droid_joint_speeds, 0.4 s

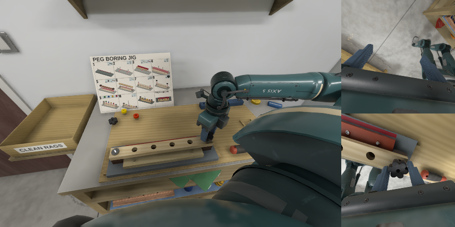R joints 70 96 -77 139 -93 84 -141, 270 -348 108, 0 0 -100, 8 -100 0, 42. L joints 48 113 -32 107 110 -102 5, 271 514 289, 0 0 -100, 0 -100 0, 110. Torso joints 423. Base. Head -36 42. Camera 97 -49 498, 60 -44 -67, -59 -81 0

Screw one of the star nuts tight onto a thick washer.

[-0.02, 0.00, 0.02, 0.00, 0.00, 0.00, 0.50, 0.72, 0.00, 0.00, 0.00, 0.00, 0.00, 0.00, 0.00, 0.00, 0.000, 0.000, 0.000, 0.000, 0.00, 0.00]
